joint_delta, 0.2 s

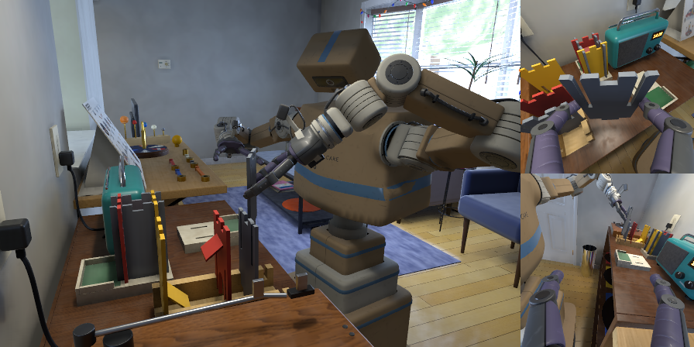R joints 5 68 18 140 -43 29 160, 315 -176 125, 22 95 -23, 97 -19 16, 126, tips 0 -74 146, 0 74 147. L joints 124 64 -83 114 -63 7 -157, 502 258 181, 63 -47 -62, -60 -80 0, 84, tips 0 54 146, 0 -46 147. Torso joints 298. Base. Camera 826 830 372, -49 -83 -25, -86 51 0

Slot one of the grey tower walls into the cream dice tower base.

R500500501500500501502500 L468447493455561558425485t500482500i500526497 B500500500
